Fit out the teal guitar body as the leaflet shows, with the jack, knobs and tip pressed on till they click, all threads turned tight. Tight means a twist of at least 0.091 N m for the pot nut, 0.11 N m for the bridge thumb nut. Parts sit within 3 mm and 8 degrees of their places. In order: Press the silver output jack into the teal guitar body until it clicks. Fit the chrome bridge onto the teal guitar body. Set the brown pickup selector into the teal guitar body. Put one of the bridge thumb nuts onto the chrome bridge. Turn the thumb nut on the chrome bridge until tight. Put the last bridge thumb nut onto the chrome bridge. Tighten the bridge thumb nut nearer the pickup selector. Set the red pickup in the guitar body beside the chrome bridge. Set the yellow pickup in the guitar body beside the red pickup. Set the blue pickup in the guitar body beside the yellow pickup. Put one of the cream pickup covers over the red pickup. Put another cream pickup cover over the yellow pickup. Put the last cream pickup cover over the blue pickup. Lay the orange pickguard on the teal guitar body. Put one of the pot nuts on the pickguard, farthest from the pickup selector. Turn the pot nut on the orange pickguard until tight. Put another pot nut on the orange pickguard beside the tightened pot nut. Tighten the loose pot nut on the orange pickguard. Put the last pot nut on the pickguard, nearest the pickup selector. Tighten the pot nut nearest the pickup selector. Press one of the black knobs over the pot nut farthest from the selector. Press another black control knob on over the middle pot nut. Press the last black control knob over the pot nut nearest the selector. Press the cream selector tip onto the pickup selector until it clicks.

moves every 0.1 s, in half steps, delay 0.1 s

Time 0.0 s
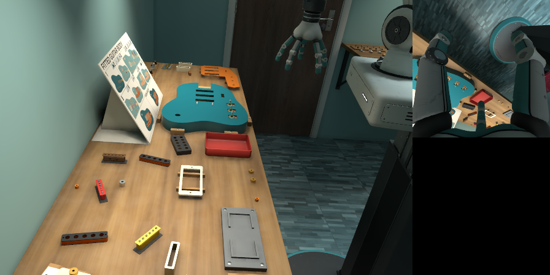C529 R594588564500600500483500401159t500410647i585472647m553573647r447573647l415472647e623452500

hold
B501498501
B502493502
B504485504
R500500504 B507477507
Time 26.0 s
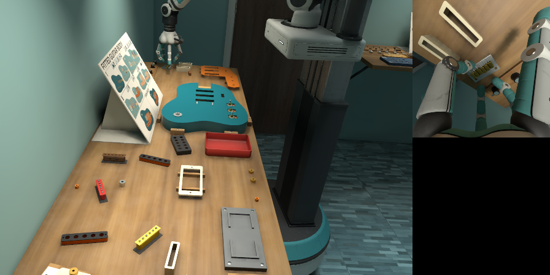C529 R459639703500600500402500519048t500468647i612464630m519526646r481525646l388464630e526515656

R504530498
R504518498
R504508498
hold
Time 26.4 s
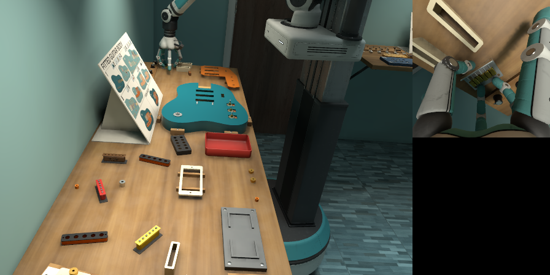C529 R459644703500600500402500519048t500468647i612464630m519526646r481525646l388464630e525519656

hold
Rt500504500m499498501r502498501l499500499
Rt500506500m498497501r502497501
Rt500506499m497497500r503497500
Rt500506500m496496500r503496500
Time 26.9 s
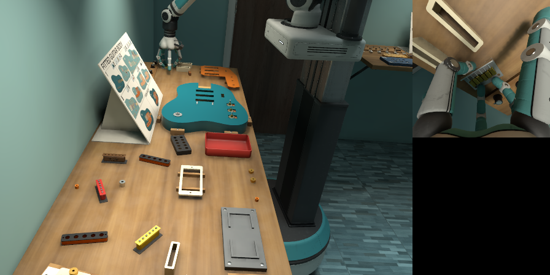C529 R459644703500600500402500519044t500471647i612464630m518525647r482524647l389464631e525519656

Rt500502499m499499499r501499499
Rt500506497i500501500m497496498r503496498l499500499
Rt500512494i497501503m495492496r506492496l502501502
Rt500514493i494502505m493490495r507490495l505501504
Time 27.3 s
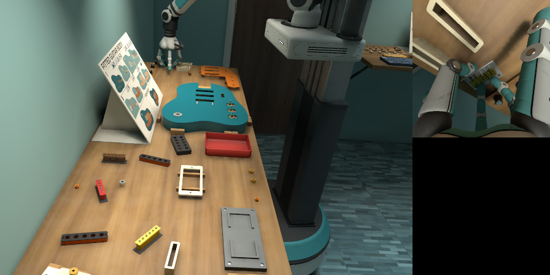C529 R459644703500600500402500519037t500475646i611464631m516522646r484522646l390464632e525519656

R502494499i493502505l506502505
R502486499t500514493i494502505m494490495r505490495l506502505
R501470497i494502504m495490495l506502504
R503450496500502500500i494502504m498491496r502491496l504501503
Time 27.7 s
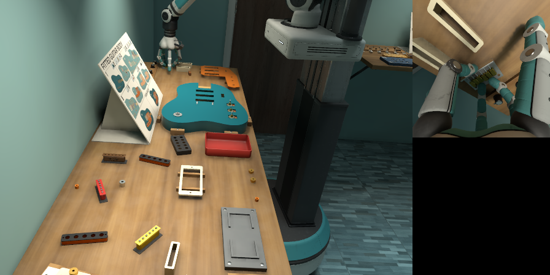C529 R459643703500600500402500519031t500476646i604467637m512520645r488520645l396466637e526518656

R506430485500506500500m499490496r502490496l503501502
R512414468503510501500i495502503l504501502
R519420444503514501500i495501503m499489496r501489496l502501501
R528440423502518499500i495501503m500489496l503501502
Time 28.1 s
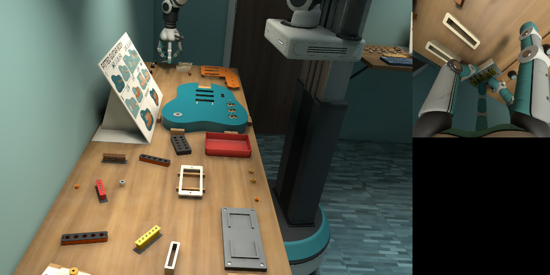C529 R460630700499600501403499523030t500478645i597469641m511520645r488520645l401468641e528506653

R532466409504522498500l504501502
R534482404504524500500
R535492401503524501500
R535496401503524501500m501488495r500488495l503501501
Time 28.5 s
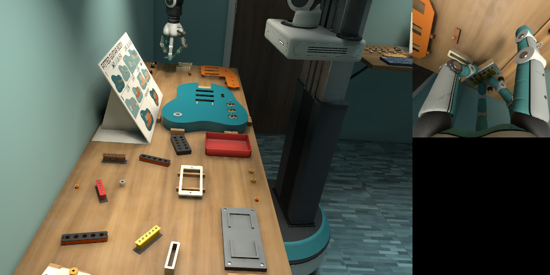C529 R466622682500600504407498537030t500478645i593470644m511520645r489520645l406469643e531489643

R535496401503526501500
R535496401503528501500r499488495l503501502
R537498400504530503500
R535498401504530503500
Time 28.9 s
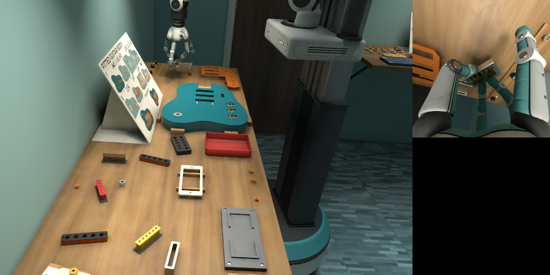C529 R474622658500600507418496557030t500477645i593470644m512520645r489520645l409470645e534478629

R535498401504530503500m502488495r498488495l501500500
R535498401504532503500
R535498401504532503500
R536498403504532503500
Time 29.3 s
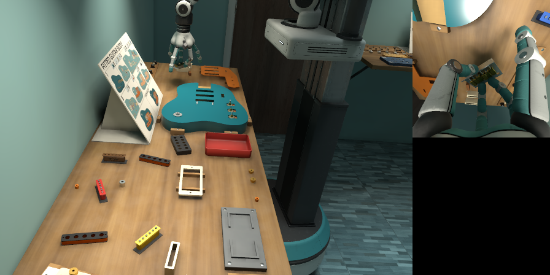C529 R481622637499599511433492574030t500477645i592470644m512520645r488520645l411471645e536473618

R536498403504532503500t500512494m503488496r497487495l501501500
R536498403505532504500
R535498401505530504500
R535498401503530505500
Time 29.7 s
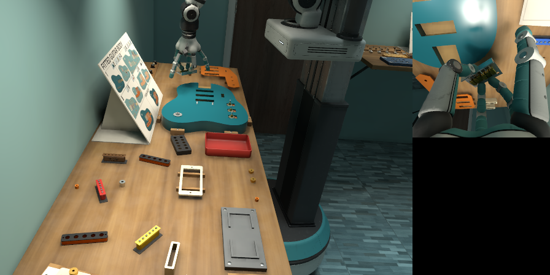C529 R489622616499599515452487587031t500477645i592470644m513519645r487519645l412471645e538470605

R534498404503530505500
R535498406502528504500
R536498403502528504500
R536498403503526505500
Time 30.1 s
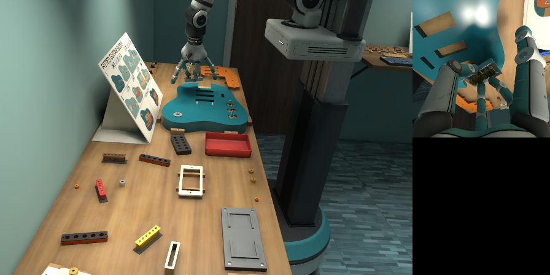C529 R495622598499598518469483594031t500476645i592470644m513519645r486519645l412472645e540469596

R534498404503524505500
R535500406502522504500
R533502407502520504500
R532504409502518504500
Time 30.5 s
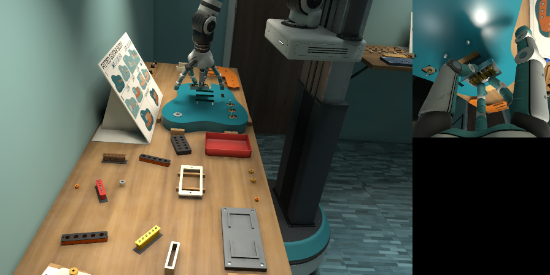C529 R502622577499598520487480597031t500476645i592470644m513519645r486519645l412472645e544469583

R528510423501514502500
R521516447498510501500
R511514474498506501500
R505506493
